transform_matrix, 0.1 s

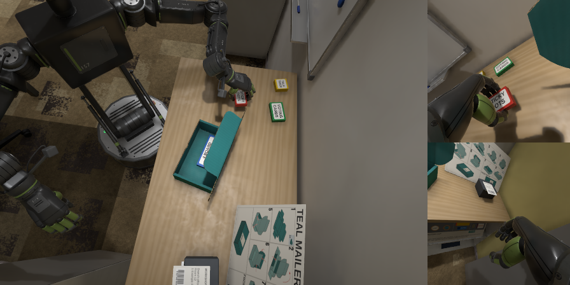R 561 -315 964, 9 0 -100, 99 9 9, 35, tips 15 21 124, 21 72 125, 4 72 125, -12 72 122, -27 74 109. L 515 390 869, 3 4 -100, -56 -83 -5, 44, tips 16 -20 124, 21 -79 125, 4 -79 125, -13 -80 122, -28 -76 109. Base. Camera 849 -49 1689, -27 26 -93, 61 79 4
right matrix: -0.087 0.992 0.093 0.561 0.996 0.088 0.003 -0.315 -0.005 0.092 -0.996 0.964; gripper: 0.035; thumb: 0.015 0.021 0.124; index: 0.021 0.072 0.125; middle: 0.004 0.072 0.125; ring: -0.012 0.072 0.122; little: -0.027 0.074 0.109
left matrix: 0.828 -0.561 0.027 0.515 -0.561 -0.827 0.037 0.390 0.001 -0.045 -0.999 0.869; gripper: 0.044; thumb: 0.016 -0.020 0.124; index: 0.021 -0.079 0.125; middle: 0.004 -0.079 0.125; ring: -0.013 -0.080 0.122; little: -0.028 -0.076 0.109
base: 0.000 0.000 0.000

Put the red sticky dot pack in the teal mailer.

right matrix: -0.087 0.992 0.092 0.561 0.996 0.088 0.003 -0.315 -0.005 0.092 -0.996 0.963; thumb: 0.015 0.022 0.124; ring: -0.012 0.073 0.122
left matrix: 0.797 -0.603 0.028 0.515 -0.604 -0.796 0.035 0.351 0.001 -0.045 -0.999 0.893; gripper: 0.030; thumb: 0.016 -0.038 0.120; index: 0.021 -0.069 0.124; middle: 0.004 -0.072 0.124; ring: -0.013 -0.077 0.122
